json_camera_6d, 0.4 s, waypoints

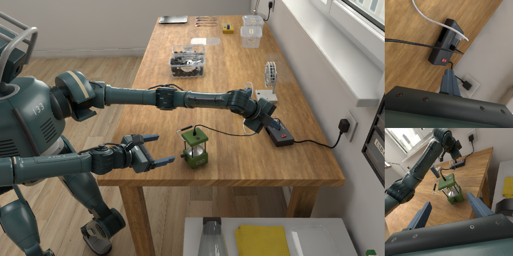R -93 63 957, 72 -11 69, 56 68 -48, 86. L 302 -8 1104, 74 37 56, 53 -83 -16, 0. Camera 761, -3 -80 -60
{"right": {"position": [-0.093, 0.063, 0.957], "rotation": [0.414, -0.726, -0.550, 0.557, 0.680, -0.477], "gripper": 0.086}, "left": {"position": [0.302, -0.008, 1.104], "rotation": [-0.408, -0.412, 0.815, 0.531, -0.833, -0.155], "gripper": 0.000}}

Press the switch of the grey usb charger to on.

{"right": {"position": [-0.093, 0.063, 0.957], "rotation": [0.412, -0.726, -0.551, 0.558, 0.679, -0.477], "gripper": 0.086}, "left": {"position": [0.304, -0.005, 1.107], "rotation": [-0.416, -0.410, 0.812, 0.527, -0.836, -0.152], "gripper": 0.000}}
